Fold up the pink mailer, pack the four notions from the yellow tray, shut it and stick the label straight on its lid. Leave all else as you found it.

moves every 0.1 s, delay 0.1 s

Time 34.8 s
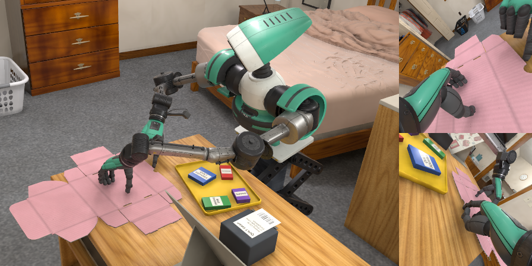C529 R473723591481595476496475403000t533578595i533601624m505540564r490537558l478537554e476701707 L450721545499600500579501439061t513492624i520416626m504417625r488415622l472413609e548681542

R498500502i491511497
R504506507498503502500i491512496
R503512505501503499500i493512495
R500517500i502502499
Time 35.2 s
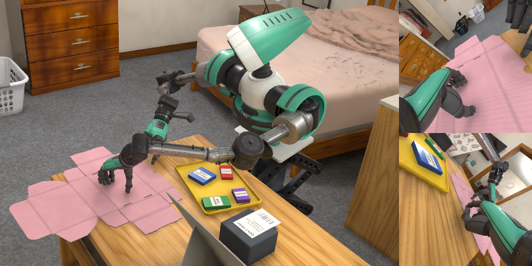C529 R475723592472591469497467406000t533578595i524611621m505540564r490537558l478537554e479701713 L450721545499600500579501439061t513492624i520416626m504417625r488415622l472413609e548681542

R493512494i504498501
R489505491499500500500i504496502
R487496490498500503500
R488491490497500504500i501498501
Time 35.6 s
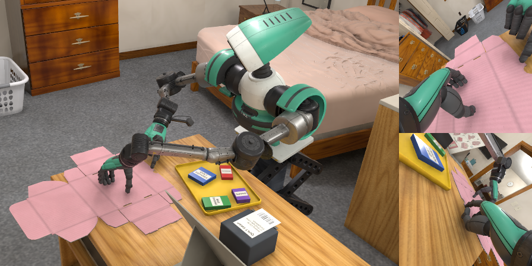C529 R473726591472591469497467406000t533578595i528611621m505540564r490537558l478537554e480702712 L450721545499600500579501439061t513492624i520416626m504417625r488415622l472413609e548681542

R488487489497500503500
R487486489499500501500
R484486487501500498500
R482487485503500496500
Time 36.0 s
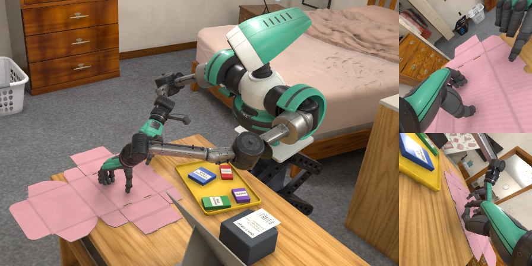C529 R468720587468589467498464407000t533578595i529610622m505540564r490537558l478537554e478702709 L450721545499600500579501439061t513492624i520416626m504417625r488415622l472413609e548681542

R480488483505500495500
R479489482506500493500
R477494480506500492500
R476500479506500492500e491493471
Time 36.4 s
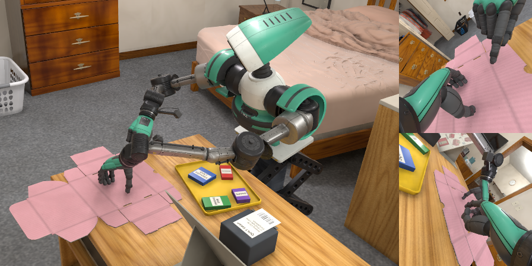C529 R461715581476593472496471405000t533578595i529610622m505540564r490537558l478537554e474701700 L450721545499600500579501439061t513492624i520416626m504417625r488415622l472413609e548681542

R477507480506500493500
R480510483506501493500
R485512487505501494500
R489511491504500495500
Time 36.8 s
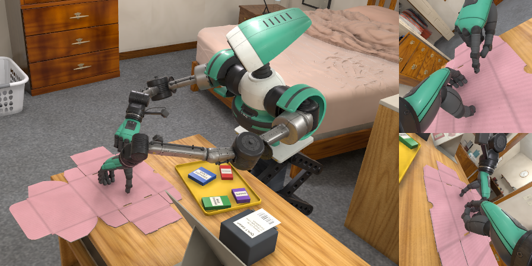C529 R454717575486597480493479402000t533578595i529610622m505540564r490537558l478537554e471699689 L450721545499600500579501439061t513492624i520416626m504417625r488415622l472413609e548681542

R493509495
R496502498501500498500
R500487505499501495500
R500472513498501490500
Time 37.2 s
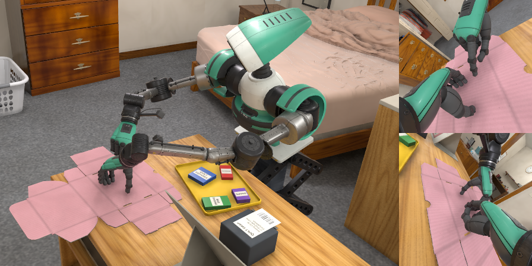C529 R452718574490598483492482402000t533578595i529610622m505540564r490537558l478537554e471699685 L450721545499600500579501439061t513492624i520416626m504417625r488415622l472413609e548681542

R491466517500503492500
R478469517503505496500
R463479516504506498500
R452490515503506499500
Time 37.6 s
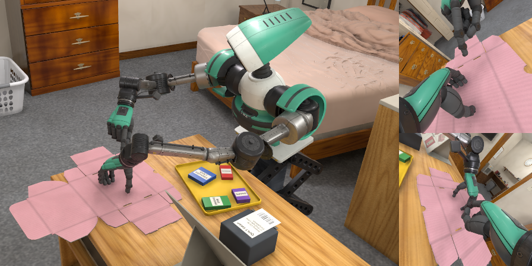C529 R448704582497599483485483403000t533578595i529610622m505540564r490537558l478537554e469694688 L450721545499600500579501439061t513492624i520416626m504417625r488415622l472413609e548681542

R448498513503505499500
R448503510503504499500
R449512502503504499500
R449522496503504500500
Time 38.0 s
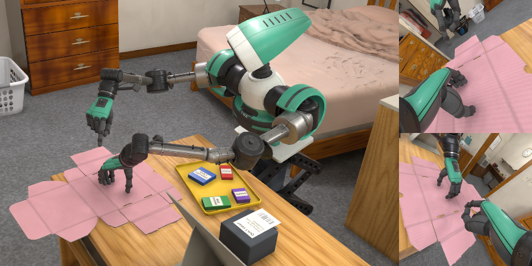C529 R429703588498599487479487403000t533578595i529610622m505540564r490537558l478537554e468690687 L450721545499600500579501439061t513492624i520416626m504417625r488415622l472413609e548681542

R450527492503503500500
R452528491503503500500
R463536492503503500500
R475542493e503502483
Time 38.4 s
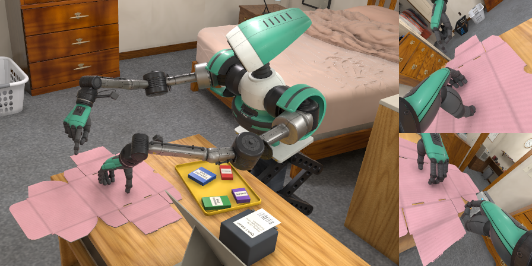C529 R410712586499600491475491404000t533578595i529610622m505540564r490537558l478537554e467688676 L450721545499600500579501439061t513492624i520416626m504417625r488415622l472413609e548681542

R487533495
hold
hold
hold
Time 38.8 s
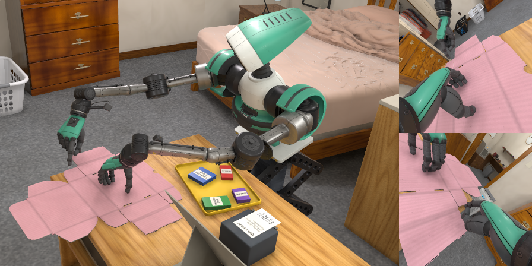C529 R406721585498600492474492404000t533578595i529610622m505540564r490537558l478537554e468689671 L450721545499600500579501439061t513492624i520416626m504417625r488415622l472413609e548681542

R497504498
hold
R503494498
R512476500
R522467503500499500500
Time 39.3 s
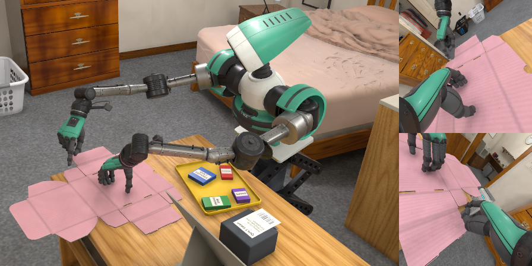C529 R406720585498600492474492404000t533578595i529610622m505540564r490537558l478537554e468689672 L450721545499600500579501439061t513492624i520416626m504417625r488415622l472413609e548681542

R530472507
R537485509501497499500
R542495511501495499500
R546501513501495498500
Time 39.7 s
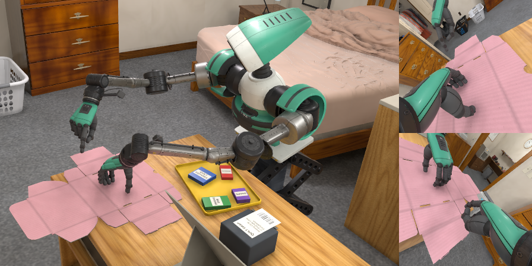C529 R419708588497600492475491404000t533578595i529610622m505540564r490537558l478537554e467689682 L450721545499600500579501439061t513492624i520416626m504417625r488415622l472413609e548681542

R547503514500495498500e504505534
R548504514500495498500
R548504513501494499500
R547503513501494499500
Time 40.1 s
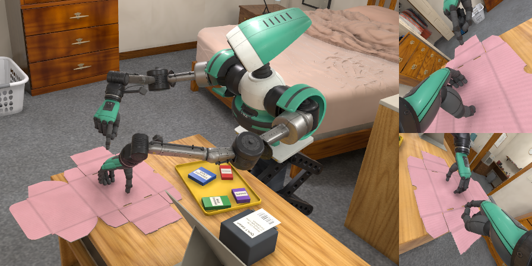C529 R439708594497600491482491402000t533578595i529610622m505540564r490537558l478537554e469691696 L450721545499600500579501439061t513492624i520416626m504417625r488415622l472413609e548681542

R547502513501494498500
R546506509501495498500
R545513500
R542520491
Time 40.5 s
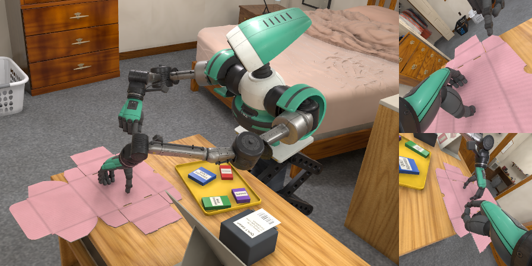C529 R459708599498600492489491401000t533578595i529610622m505540564r490537558l478537554e472692705 L450721545499600500579501439061t513492624i520416626m504417625r488415622l472413609e548681542

R541525485
R531521486500499499500
R515512491
hold
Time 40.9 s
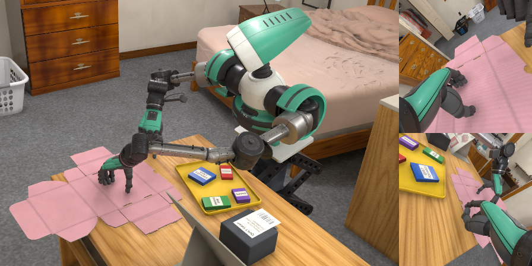C529 R476716595499600492490492401000t533578595i529610622m505540564r490537558l478537554e473696703 L450721545499600500579501439061t513492624i520416626m504417625r488415622l472413609e548681542

hold
hold
R501513498
R504522497
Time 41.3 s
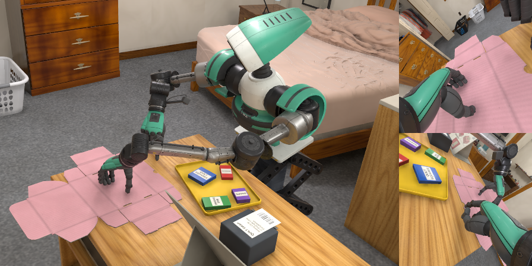C529 R477717595499600491491491401000t533578595i529610622m505540564r490537558l478537554e473697703 L450721545499600500579501439061t513492624i520416626m504417625r488415622l472413609e548681542

R503519498
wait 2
R498502498
hold
R498504498
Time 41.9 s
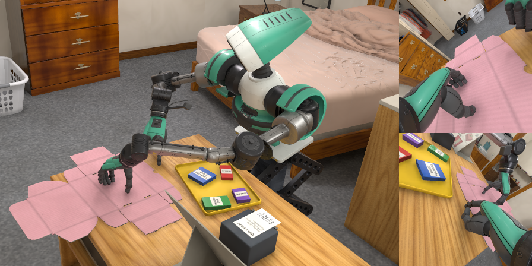C529 R479722595499600491491491401000t533578595i529610622m505540564r490537558l478537554e474699704 L450721545499600500579501439061t513492624i520416626m504417625r488415622l472413609e548681542

R497507498
R497509498
R497509498
R497508498
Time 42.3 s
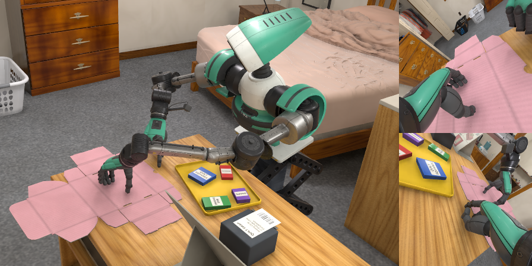C529 R479724595499600491491491401000t533578595i529610622m505540564r490537558l478537554e475699704 L450721545499600500579501439061t513492624i520416626m504417625r488415622l472413609e548681542

R497502498
hold
hold
hold
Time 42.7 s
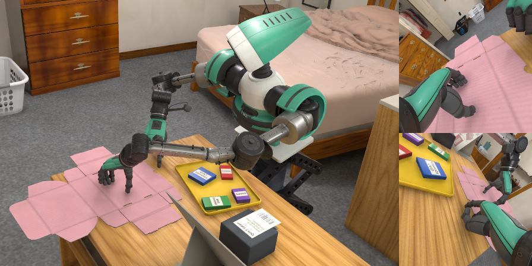C529 R479724594499600491491491401000t533578595i529610622m505540564r490537558l478537554e475699704 L450721545499600500579501439061t513492624i520416626m504417625r488415622l472413609e548681542

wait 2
R492504493501499499500i499500499
R487505488
R487505489
R491504493500500501500i499498501
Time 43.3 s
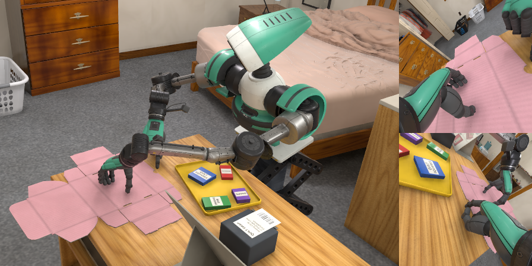C529 R477724593499600491491491401000t533578595i529610621m505540564r490537558l478537554e474700702 L450721545499600500579501439061t513492624i520416626m504417625r488415622l472413609e548681542

R495502496496501505500i499498501
R497500498492501510500
R496499499489501513500
R496498498488500514500i498500500
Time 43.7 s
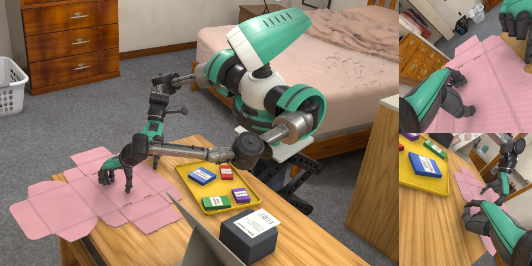C529 R476724591492599486492485401000t533578595i529608622m505540564r490537558l478537554e475700703 L450721545499600500579501439061t513492624i520416626m504417625r488415622l472413609e548681542

R497498497489500514500i500501500
R498498498490500512500
R504502503494500507500i501501500
R510507509499500501500
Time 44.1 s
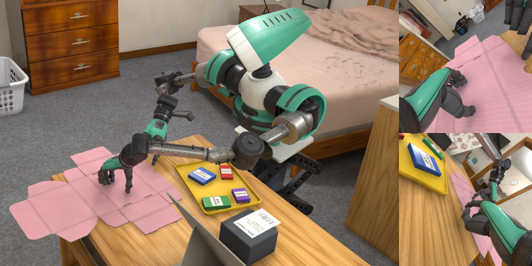C529 R474722590473592471496469405000t533578595i528609621m505540564r490537558l478537554e478701710 L450721545499600500579501439061t513492624i520416626m504417625r488415622l472413609e548681542

R507513506
R499517500502500498500
R492513494501500499500
R489505490499500500500
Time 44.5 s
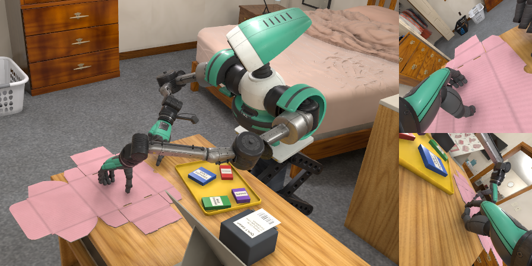C529 R477725593472591470497468405000t533578595i529609621m505540564r490537558l478537554e480702713 L450721545499600500579501439061t513492624i520416626m504417625r488415622l472413609e548681542

R488496489498500503500
R488490490497500504500
R488487490
R487486489
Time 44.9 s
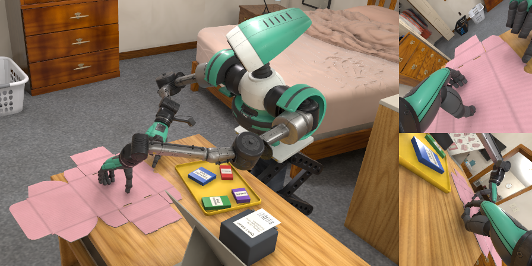C529 R474724590469590468498465406000t533578595i529609621m505540564r490537558l478537554e479703711 L450721545499600500579501439061t513492624i520416626m504417625r488415622l472413609e548681542

R484487486501500498500
R482487484502500497500
R480487483504500495500
R479489482506500493500
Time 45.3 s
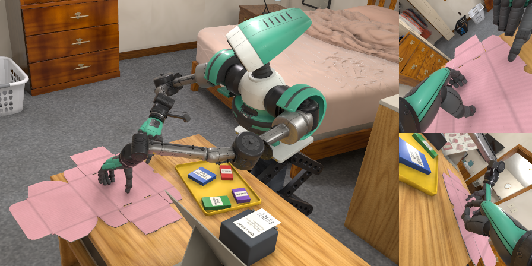C529 R468718585470590468497466406000t533578595i529609621m505540564r490537558l478537554e476702705 L450721545499600500579501439061t513492624i520416626m504417625r488415622l472413609e548681542

R477494480507500492500e489491472
R476501479507500492500
R477506481506500492500
R480511483506500493500
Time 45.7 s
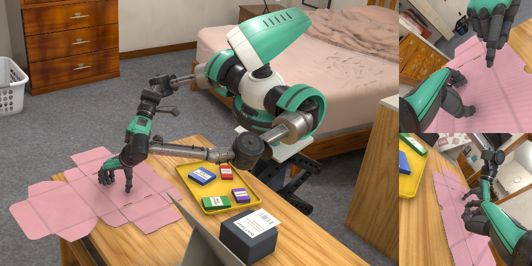C529 R460714579480595476495475403000t533578595i529609621m505540564r490537558l478537554e472699694 L450721545499600500579501439061t513492624i520416626m504417625r488415622l472413609e548681542

R485512487505500494500
R490511490504500496500
R494508495
R496503499500501498500
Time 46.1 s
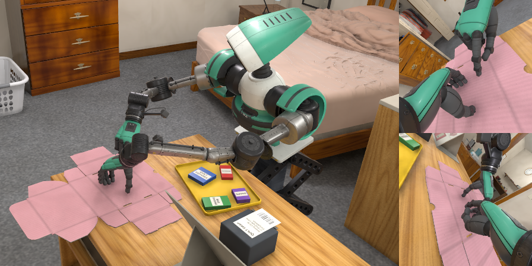C529 R455718574488598483493482402000t533578595i529609621m505540564r490537558l478537554e471698686 L450721545499600500579501439061t513492624i520416626m504417625r488415622l472413609e548681542

R499487506499501494500
R500473513498501490500
R491465516500503492500
R478468517503505495500
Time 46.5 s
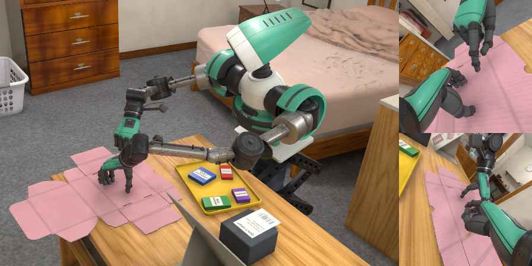C529 R456712577495598482491481402000t533578595i529609621m505540564r490537558l478537554e470697688 L450721545499600500579501439061t513492624i520416626m504417625r488415622l472413609e548681542

R462478515504506498500
R452490514503505499500
R448499512503505499500
R448504510503505499500
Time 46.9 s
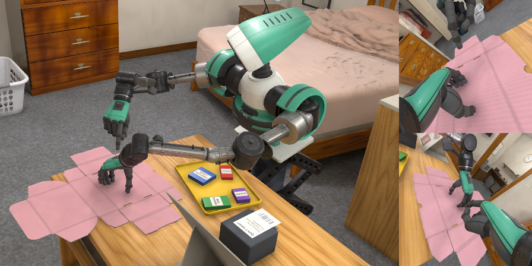C529 R444702585498599485483485403000t533578595i529609621m505540564r490537558l478537554e469692689 L450721545499600500579501439061t513492624i520416626m504417625r488415622l472413609e548681542

R449512502503504500500
R450521496503503500500
R450526492503503500500
R452529492503504500500
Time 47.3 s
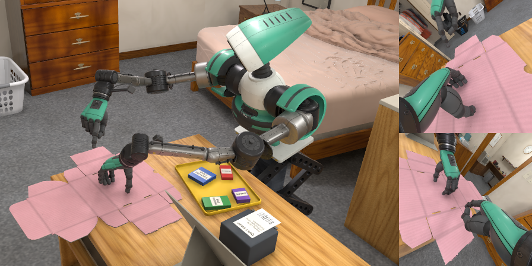C529 R424705588498599489478489403000t533578595i529609621m505540564r490537558l478537554e468690684 L450721545499600500579501439061t513492624i520416626m504417625r488415622l472413609e548681542

R462536492
R475542492502501500500e503503484
R487532494
R494515496
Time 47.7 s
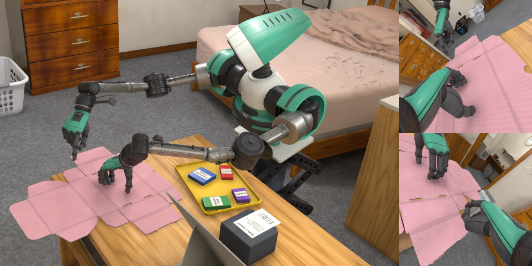C529 R409718586499600492475492404000t533578595i529609621m505540564r490537558l478537554e468689674 L450721545499600500579501439061t513492624i520416626m504417625r488415622l472413609e548681542

R497505498500501501500
hold
hold
hold
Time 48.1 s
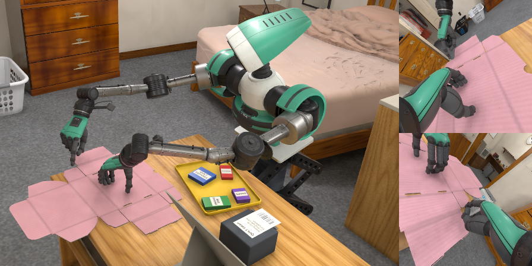C529 R408721585498600492474492404000t533578595i529609621m505540564r490537558l478537554e468690673 L450721545499600500579501439061t513492624i520416626m504417625r488415622l472413609e548682542

hold
hold
R498504498
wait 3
R504483502
R513464506
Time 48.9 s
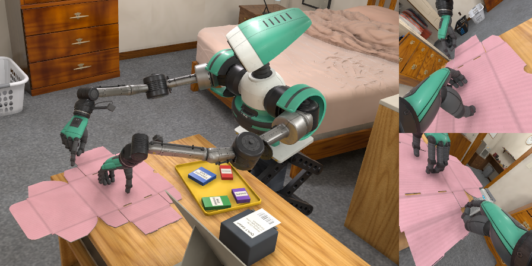C529 R409721585498600492474492404000t533578595i529609621m505540564r490537558l478537554e468690673 L450721545499600500579501439061t514492624i520416626m504417625r488415622l472413609e548681542

R526464510
R537481511500498499500
R545495513501496499500
R549500514501494498500
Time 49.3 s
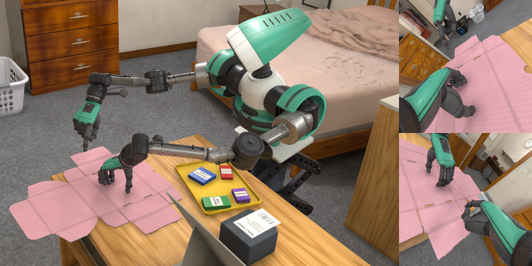C529 R421708590497600492475491404000t533578595i529609621m505540564r490537558l478537554e467689683 L450721545499600500579501439061t513492624i520416626m504417625r488415622l472413609e548681542

R551503514501494498500e505504534
R552504514501494498500
R552504514501494499500
R552504513500494498500
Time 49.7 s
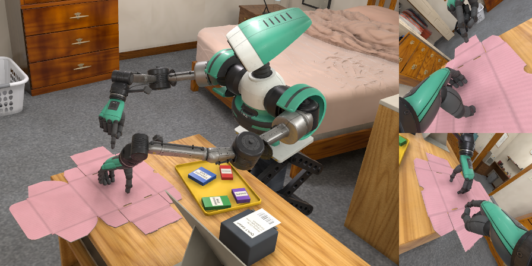C529 R443708596498600492483492402000t533578595i529609621m505540564r490537558l478537554e470691697 L450721545499600500579501439061t513492624i520416626m504417625r488415622l472413609e548681542

R551505511500495498500
R550509507501495498500
R547519496
R543528487
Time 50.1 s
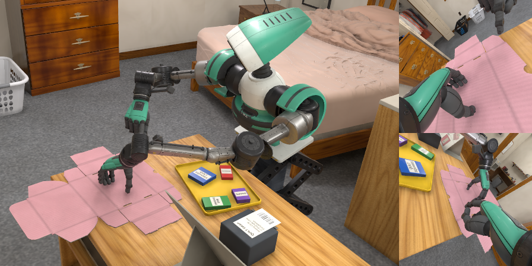C529 R465710600498600492489491401000t533578595i529609621m505540564r490537558l478537554e473692707 L450721545499600500579501439061t513492624i520416626m504417625r488415622l472413609e548681542

R531533484
R518532487
R506522492
R501510496
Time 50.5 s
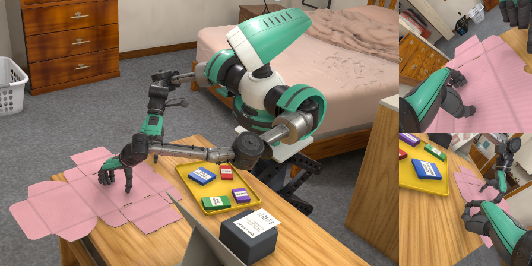C529 R477721595499600492489492401000t533578595i529609621m505540564r490537558l478537554e474697704 L450721545499600500579501439061t513492624i520416626m504417625r488415622l472413609e548681542

hold
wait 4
R497501498
hold
hold
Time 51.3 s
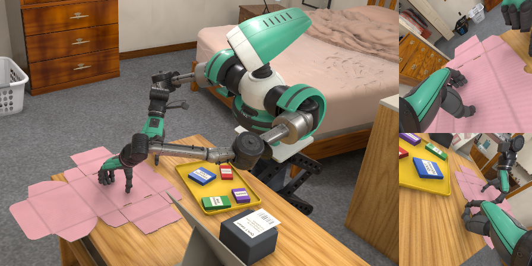C529 R477722595499600492490492401000t533578595i529609621m505540564r490537558l478537554e474698704 L450721545499600500579501439061t513492624i520416626m504417625r488415622l472413609e548681542

hold
R496507497
R494512495
R490511492e499500496
R487506489
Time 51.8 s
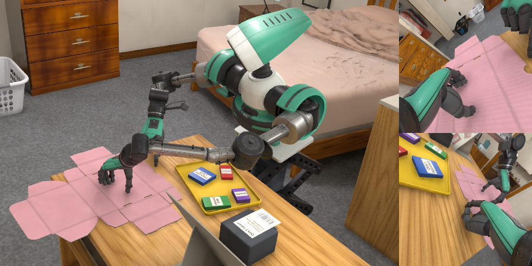C529 R476723595499600492490492401000t533578595i529609621m505540564r490537558l478537554e474699704 L450721545499600500579501439061t513492624i520416626m504417625r488415622l472413609e548681542

R488504490
R491504493i499501500
hold
hold
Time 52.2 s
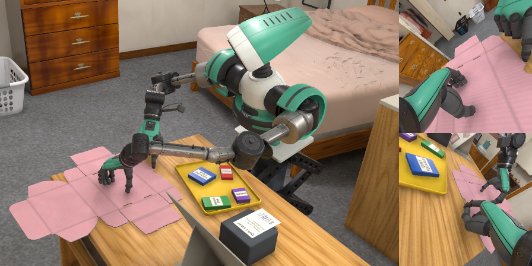C529 R474724592500600491491491401000t533578595i532605623m505540564r490537558l478537554e474699702 L450721545499600500579501439061t513492624i520416626m504417625r488415622l472413609e548681543

R494506497i497506498
Ri497507498
Ri496508497
R494505496i496509497
R493505495501502501500i496509497
R493504496498502505500i495510497
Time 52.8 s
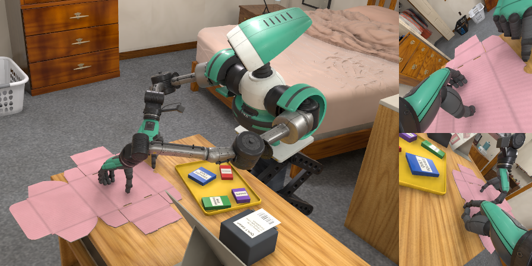C529 R473724592500600490491490401000t533578595i532605623m505540564r490537558l478537554e474699702 L450721545499600500579501439061t513492624i520416626m504417625r488415622l472413609e548681542

R494503497494502510500i493512496
R494501496490502514500i492512496
R493499496488502515500i491512496
R491497495488503514500i490513495
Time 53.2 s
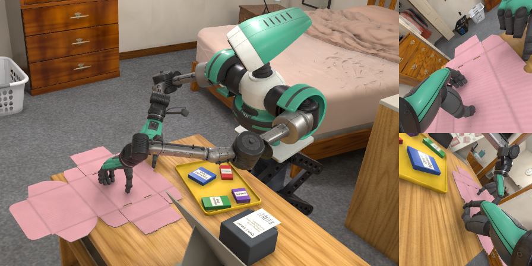C529 R473724591485597480494479402000t533578595i532603624m505540564r490537558l478537554e475699706 L450721545499600500579501439061t513492624i520416626m504417625r488415622l472413609e548681542

R490497495490503511500
R491499495494503507500i490514494 L500525498501500499500
R497502496i501501499
Ri505495502
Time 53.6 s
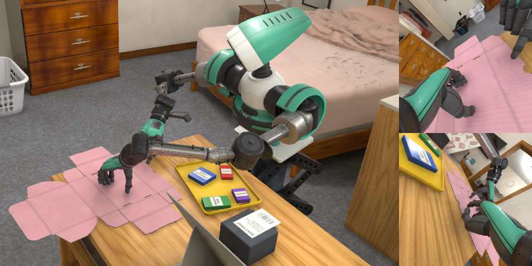C529 R471722590472591470496467406000t533578595i523616618m505540564r490537558l478537554e478700711 L450721545499600500579501439061t513492624i520416626m504417625r488415622l472413609e549681542

Ri505494503 Li501499500
Ri503496502
hold
hold
R498502499
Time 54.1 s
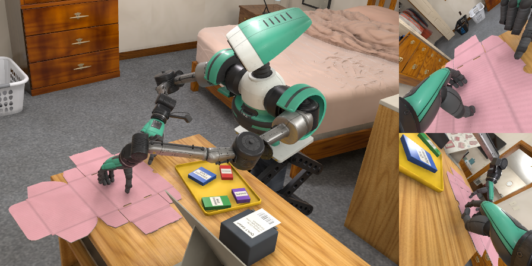C529 R471722590471591470496467406000t533578595i529610621m505540564r490537558l478537554e478700711 L450721545499600499579500439061t513492624i520416625m504417625r488415622l472413609e549681542

hold
hold
hold
R485502516
R473501535501500499500
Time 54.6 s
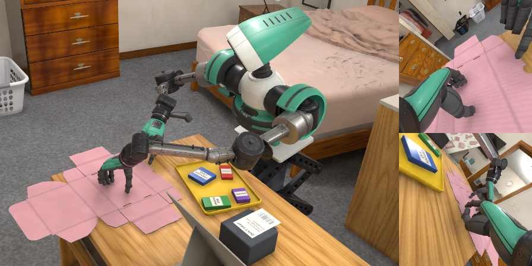C529 R471722590471591470496467406000t533578595i529610621m505540564r490537558l478537554e478700711 L450721545499600499579500439061t513492624i520416625m504417625r488415622l472413609e549681542

R465501546
R466501546
R467504546501500499500
R469509544
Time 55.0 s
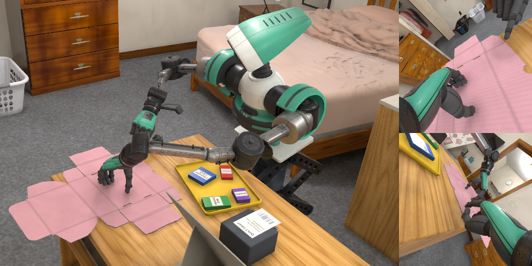C529 R461721607472591470496468405000t533578595i529610621m505540564r490537558l478537554e484686728 L450721545499600499579500439061t513492624i520416625m504417625r488415622l472413609e549681542

R474520532
R481529518
R487525501500500500500
R491513489499500501500
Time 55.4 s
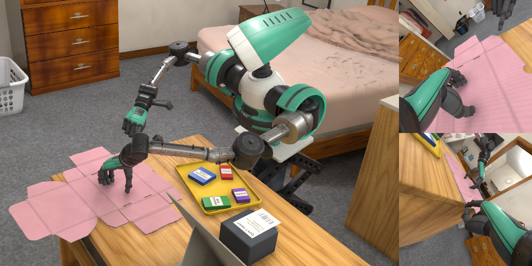C529 R451728622472591470496468405000t533578595i529610621m505540564r490537558l478537554e490675736 L450721545499600499579500439061t513492624i520416625m504417625r488415622l472413609e549681542

R494504484498500502500
R495500485
R496496488
R497492491
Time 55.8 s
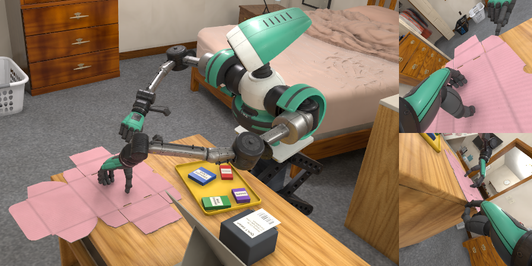C529 R449730617471590468496466406000t533578595i529610621m505540564r490537558l478537554e488680734 L450721545499600499579500439061t513492624i520416625m504417625r488415622l472413609e549681542

R500491492
R503492491
R508496488 L501525498
R512500485i500506498
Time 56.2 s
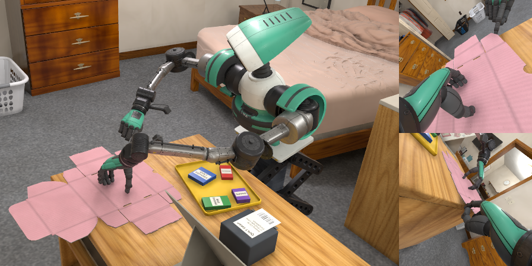C529 R450726615470590468496466406000t533578595i528604623m505540564r490537558l478537554e487681733 L450721545499600499579500439061t513492624i520416625m504417625r488415622l472413609e549681542

R514502484i500506498
R514502483i501507497
R513502483i501507497e494511489
R512502482i501508497e494512489
